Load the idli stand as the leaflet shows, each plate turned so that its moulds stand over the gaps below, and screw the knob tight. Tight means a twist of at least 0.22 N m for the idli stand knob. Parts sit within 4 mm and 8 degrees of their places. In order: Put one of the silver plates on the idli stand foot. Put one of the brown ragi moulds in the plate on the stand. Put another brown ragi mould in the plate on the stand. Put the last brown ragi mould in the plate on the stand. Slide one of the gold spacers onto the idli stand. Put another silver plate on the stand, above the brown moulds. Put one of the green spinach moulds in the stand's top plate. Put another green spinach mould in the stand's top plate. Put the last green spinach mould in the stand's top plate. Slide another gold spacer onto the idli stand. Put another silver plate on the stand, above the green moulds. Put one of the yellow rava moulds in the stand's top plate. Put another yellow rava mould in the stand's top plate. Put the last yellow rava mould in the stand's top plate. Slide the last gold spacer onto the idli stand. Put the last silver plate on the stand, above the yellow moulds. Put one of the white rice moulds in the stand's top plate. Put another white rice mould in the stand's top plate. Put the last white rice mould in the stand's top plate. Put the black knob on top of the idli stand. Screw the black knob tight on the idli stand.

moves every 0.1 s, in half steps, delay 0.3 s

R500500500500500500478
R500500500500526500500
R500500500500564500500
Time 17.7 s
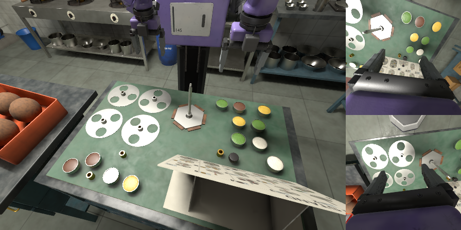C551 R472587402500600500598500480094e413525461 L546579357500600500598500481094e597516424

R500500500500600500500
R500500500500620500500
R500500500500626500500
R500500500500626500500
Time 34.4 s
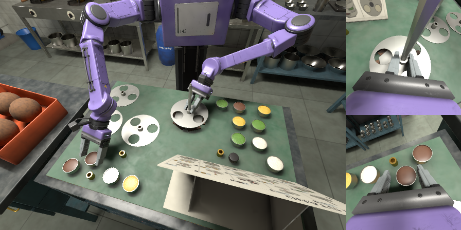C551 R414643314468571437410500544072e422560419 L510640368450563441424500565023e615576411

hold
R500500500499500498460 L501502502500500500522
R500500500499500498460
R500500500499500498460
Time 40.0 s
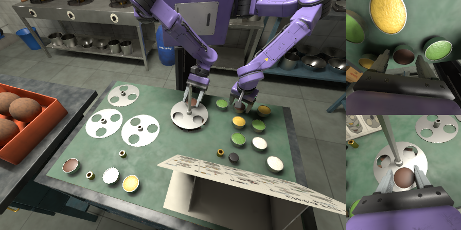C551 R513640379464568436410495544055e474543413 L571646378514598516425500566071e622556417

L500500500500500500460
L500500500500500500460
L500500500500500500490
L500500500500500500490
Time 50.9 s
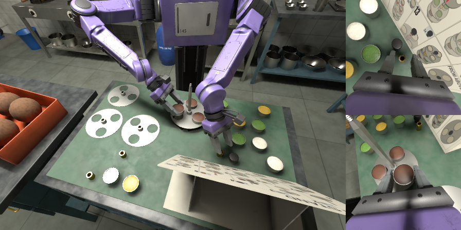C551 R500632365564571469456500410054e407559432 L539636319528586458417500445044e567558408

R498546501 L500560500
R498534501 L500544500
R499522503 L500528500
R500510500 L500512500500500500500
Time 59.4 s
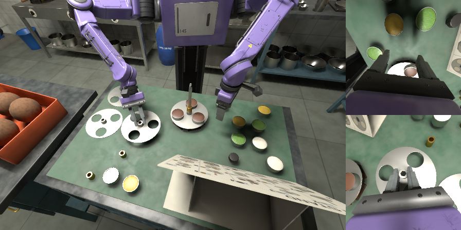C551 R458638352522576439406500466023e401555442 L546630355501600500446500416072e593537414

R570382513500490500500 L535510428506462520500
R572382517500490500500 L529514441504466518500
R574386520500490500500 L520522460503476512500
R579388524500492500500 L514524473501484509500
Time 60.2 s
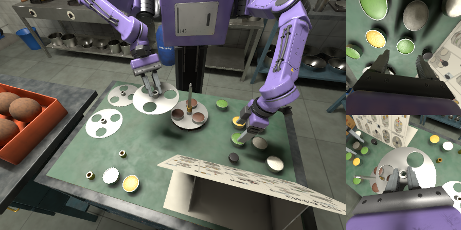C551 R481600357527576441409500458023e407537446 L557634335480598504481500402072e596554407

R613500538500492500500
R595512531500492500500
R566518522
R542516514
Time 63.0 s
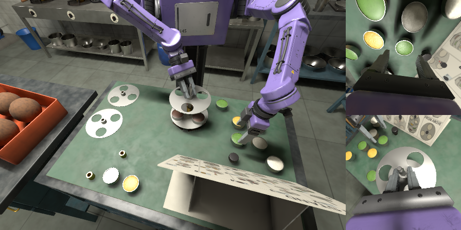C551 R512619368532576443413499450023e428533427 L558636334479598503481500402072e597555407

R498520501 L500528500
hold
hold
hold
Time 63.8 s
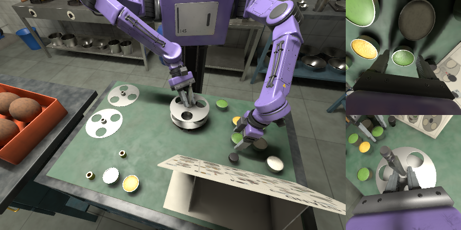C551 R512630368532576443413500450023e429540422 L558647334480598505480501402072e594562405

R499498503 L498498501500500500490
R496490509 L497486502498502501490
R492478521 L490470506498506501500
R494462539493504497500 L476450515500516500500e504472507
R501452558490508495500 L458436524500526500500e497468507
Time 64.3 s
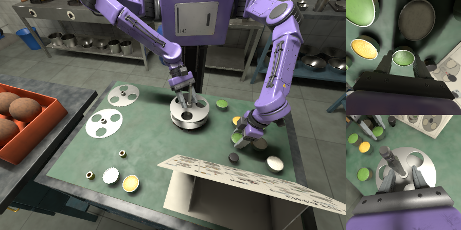C551 R512630368532576443413500450045e429540422 L558647334480598505480501402055e594562405

R528456575486510492500 L433430537500536500500
R555470581483510492500 L415430546500542500500
R580494580483510492500 L401436553502546499500
R594510571482510490527 L395442551500546500500
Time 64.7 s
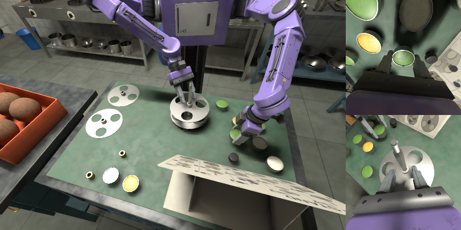C551 R511625373532574441412499452045e426538425 L554640336480598506473500404055e595558406

R603522549482512490500e644510436 L391448552500546500500
R609526524480512491500e660516443 L386452552501546502500
R612524491480512491500 L386454552500546500500
R609522467481510493500 L389460553500546500500
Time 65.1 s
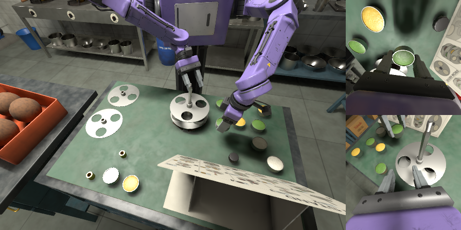C551 R521622387532566432410499457063e435537421 L539629343483598510450500413055e589552407

R596526454481510493500 L400472548500542500500
R582530454484508493500 L417486540500538500500
R559532466488506496500 L441502530501528502500
R537530477 L462514519501516502500
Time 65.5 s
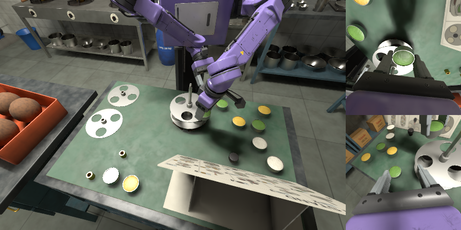C551 R539626388530557423407500464072e461541413 L520622351486598514429500429055e578550408

R516522488 L482514509
L493508504500502500500
L498502501
hold
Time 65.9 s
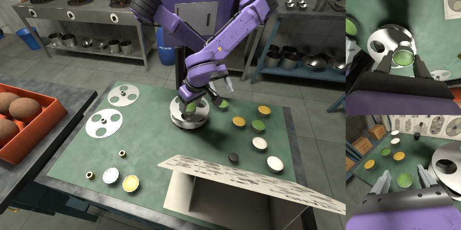C551 R551631382528550418405500468072e475548411 L508621357488598517417500444055e570552409

hold
hold
hold
R501524502 L498518501
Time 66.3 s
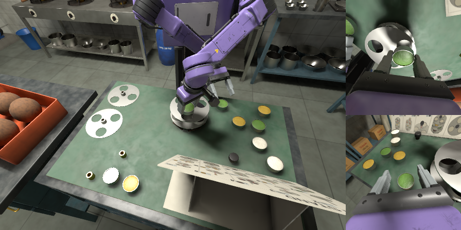C551 R552633381528550418405500468072e476549411 L507622357489598517417500444055e569552409

R499546503 L497536499
R499562503 L498548501
R500558500 L499544498
R500544500e521522499 L500534500
R499528503e517512501 L500522500
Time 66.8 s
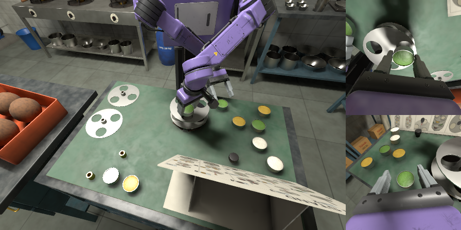C551 R552637382528550418405500468072e477551411 L507625357489598517417500444055e569554408

R499512503e511502503 L500512500
Re502506499
hold
hold
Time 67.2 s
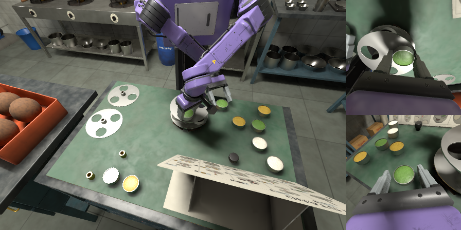C551 R552644382528550418405500468072e480556410 L507631357489598517417500444055e568557408

hold
R500500500500500500460 L500502500500500500517
R500500500500500500460
R500500500500500500460
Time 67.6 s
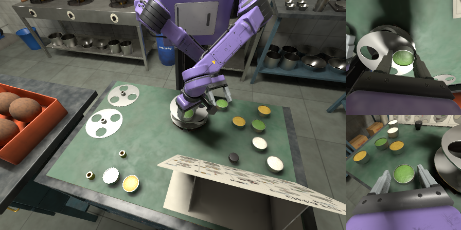C551 R552645382528550418405500468072e480557410 L507631357489598517417500444055e568557408

R500500500
hold
hold
R500500500500500500460
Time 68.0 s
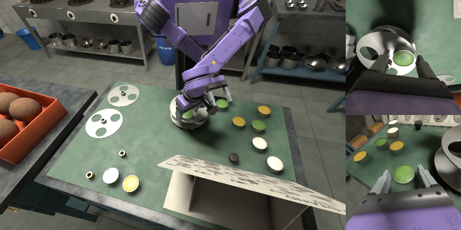C551 R552645382528550418405500468072e480557410 L507632357489598518417500444072e568557408

R500500500500500500490
R500498500500500500490 L502498499
R499486498500502500490 L506488491
R497470499500504500500 L516476480
R493452497500514500500 L536458471497500499500
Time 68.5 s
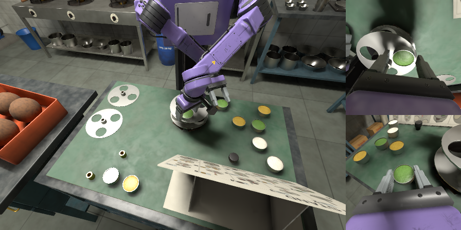C551 R552645382528550418405500468054e480557410 L507631357489598517417500444072e568557408

R487440494498526501500 L557448467493500497500e538474497
R478434490500536500500 L589456473492500495500
R465430486500542500500 L615474485491500494500
R453432482501546502500 L632498493491500494500
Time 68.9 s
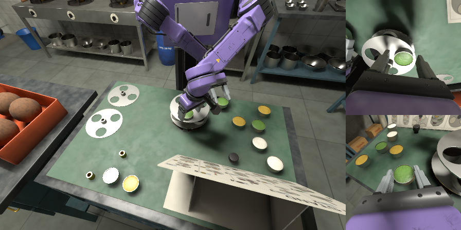C551 R551640381525550417404500472054e479554410 L510627354489598517417500444072e569556408

R443436477501548502500 L636514495491500494500
R435442475498548501500 L638524494492500495500
R429450473498548501500 L638528494492500495500
R424460477498546501500 L638528494492500495500e596494518
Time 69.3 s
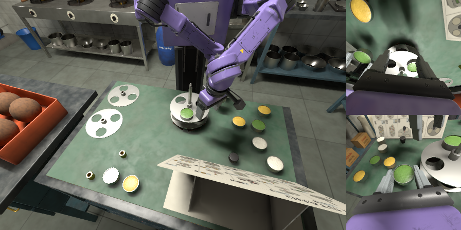C551 R545628379504550414400500495054e479548412 L529623351492599511417500444072e582549408

R425468478500546500500 L636530495493500493500e591500521
R433480483500544500500 L636528495493500493500
R445488487500540500500 L633528495493500493500
R460500492500528500500 L626524494492500495500
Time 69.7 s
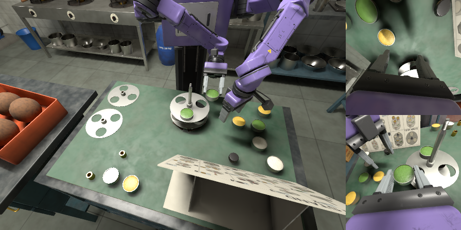C551 R534620374481550415402500522054e478543414 L552628351495600507417499444072e599545411

R474508495498518501500 L613520496492500495500
R485508498 L583520497
L554522499495500496500
R497500499500502500500 L528516499
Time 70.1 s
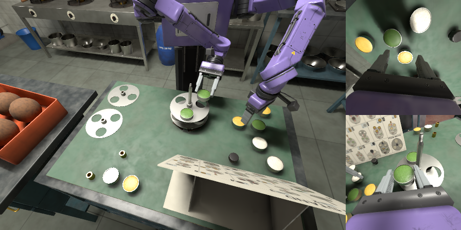C551 R525619372464550421409500541054e476542414 L574632350498600502417500444072e613545416

hold
L503502501
hold
hold
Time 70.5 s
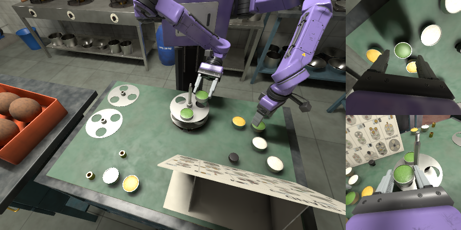C551 R523620372462550422410500544054e477542414 L583636350500600500417500444072e619546418

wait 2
R501518502
R501536502 L500504500
R501548502 L500524500
R501546502e515524493 L499546498502500499500
R500534500e511518495 L498560501
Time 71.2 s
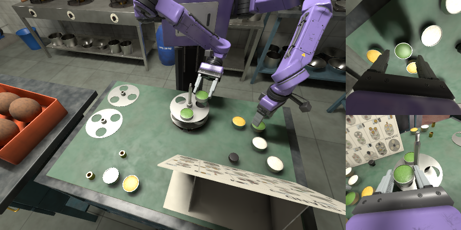C551 R524620372461550422410500544054e477543414 L584636350500600500417500444072e619546418

R500524500e508510497 L497556499
L500542500
R499506503502500499518 L500526500
L500512500
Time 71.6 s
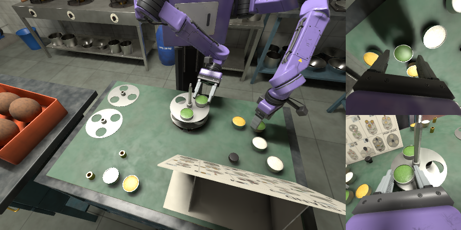C551 R524628372461550422410499544054e480547413 L583642350500600501417500444072e618549417

L500506500
R500500500
hold
L500500500500500500460
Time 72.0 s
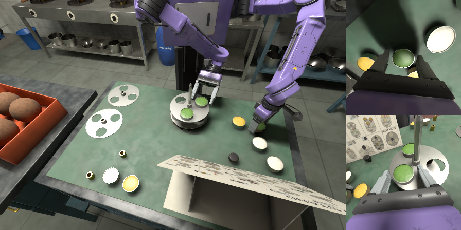C551 R524629372462550422410500544072e480548413 L583647350500600501417501444072e617552415

L500498500500500500460
L498498501500500500460
L498498501500500500490
L500500500500500500490
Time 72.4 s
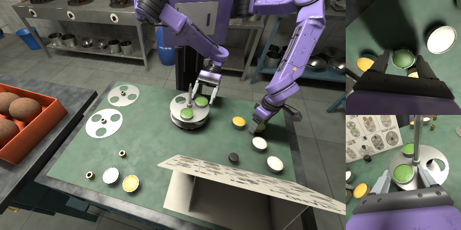C551 R524629372462550423410500544072e480548412 L583648350500600500417500444067e617552415

L500500500500500500490
R501498502
R504488510
R507472519502498499500 L498496501
R500446523505496497500 L498484504
R487424517508494495500 L494466509
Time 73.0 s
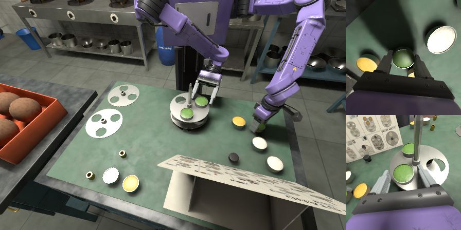C551 R524629372462550423410500544072e480548412 L583648350500600501417501444055e617552415

R457412496512494493500 L479444520e511470517
R433410471515492493500 L462426533
R413412451515492493500 L442418550
R404414444515492493472 L429418563
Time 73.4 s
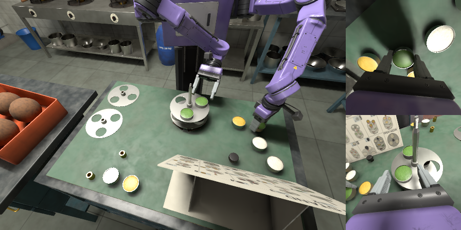C551 R524622375464553423409500542072e476543414 L583646351500600500417500444055e617551416

R400418442515492493500 L412428571
R396428440515492493500 L402440573
R390454437515492493500 L391454571
R383482434515492493500 L384462568
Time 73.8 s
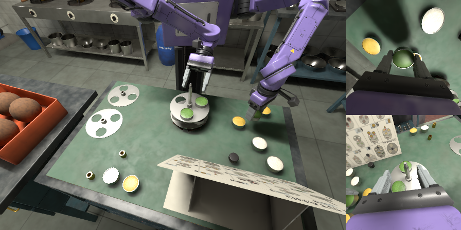C551 R512607369470561426408500538055e454535416 L575633357500600500417500444055e618542420

R379508434516494495500 L380468565e441466499
R376522434514492496500 L380470565
R377532435514492496500 L380470565
R382540435513492494500 L380472565
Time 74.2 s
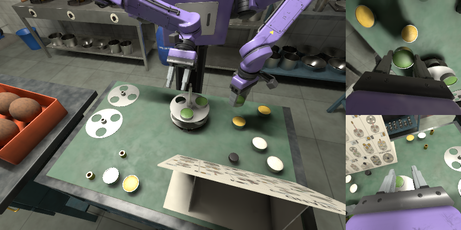C551 R494598358476568431406500533044e432536423 L558624368500600500417500444055e611533422

R389554432516492495500 L378472562
R398568432516492495500 L377476553
R406580429516492495500 L373486527
R411586429514492496500 L373498501e398526481
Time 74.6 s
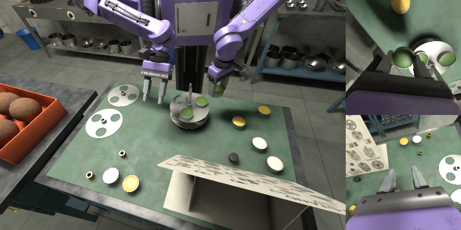C551 R474603346480574436404500529044e418544428 L537619379501600500417501444055e599528421

R413588429514492496500 L381514480
R414588431514492496500 L398526469
R424586439514492496500 L426532473
R438580449511494495500 L455532481
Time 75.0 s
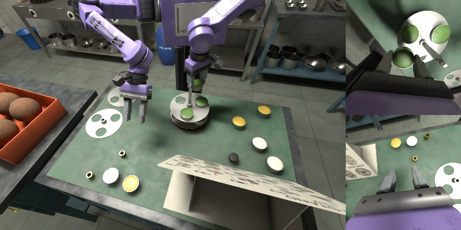C551 R458615334485581443403500525044e413552428 L516616384501600501417501444055e583527420

R459566464508496497500 L480522491
R477552479
R492530491 L501502497
hold
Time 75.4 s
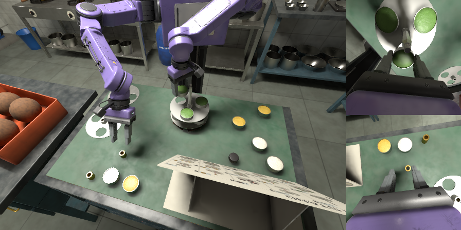C551 R445630323489586450402500520044e415561424 L502621380501600501417501444055e570535416

R500502500
hold
hold
hold
